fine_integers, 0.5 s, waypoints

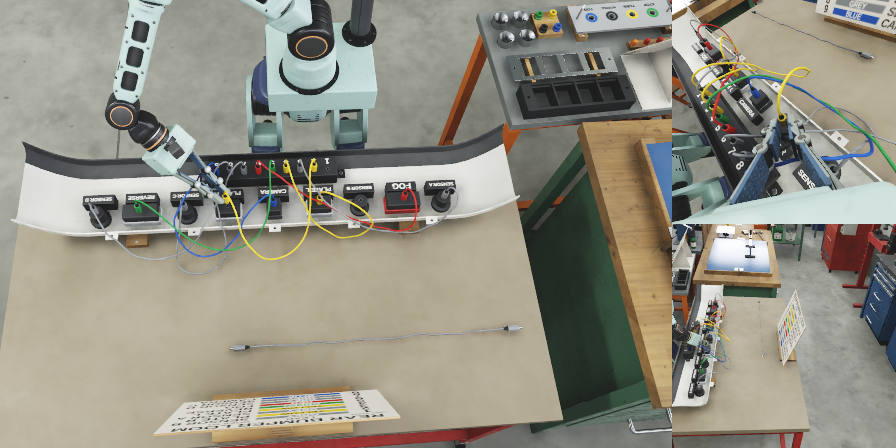R 342 -228 104, 36 61 -71, 86 -51 0, 13. Base. Camera 1014 -67 1397, -41 7 -91, 7 100 5
34209,-22789,10360,-22523,-12887,-9313,1345,0,0,0

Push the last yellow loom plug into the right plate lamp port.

34208,-22786,10362,-22520,-12888,-9317,5,2,-1,0
